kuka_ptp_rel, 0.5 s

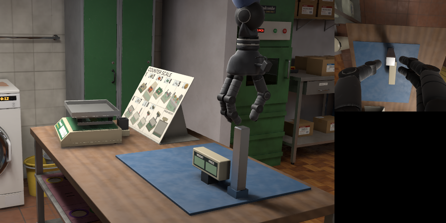R joints 108 53 -127 77 -70 14 -62, 837 -607 243, 1 -1 -100, -100 8 -1, 45, tips 0 -34 177, 15 32 178, -15 33 178. Torso joints 893. Base. Camera 44 -1461 493, 53 82 -21, 85 -53 3

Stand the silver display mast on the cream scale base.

PTP_REL {A1 -3.02, A2 -0.61, A3 0.13, A4 -0.72, A5 2.02, A6 -0.75, A7 -0.69}
